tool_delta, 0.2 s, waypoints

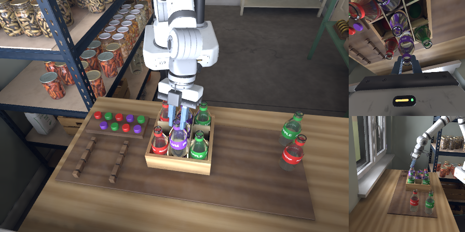R -18 494 437, -12 95 -27, 90 0 -43, 24. Camera 702, -4 73 69, 100 5 0

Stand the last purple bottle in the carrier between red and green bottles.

R511500532500500500476
